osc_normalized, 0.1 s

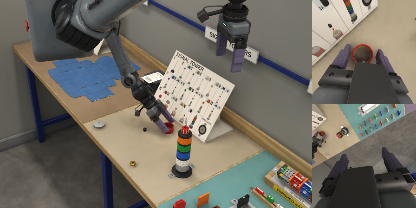R 446 -295 644, 0 0 -100, 0 -100 0, 94. L 458 221 34, 55 -40 -73, -59 -81 0, 72. Base. Camera -47 -1212 1160, 24 80 -55, 96 -27 3

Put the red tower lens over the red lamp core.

[0.000, 0.000, 0.000, 0.000, 0.000, 0.000, -1.00, 0.001, 0.001, -0.008, -0.001, 0.001, 0.005, -0.07, 0.000, 0.000, 0.000]
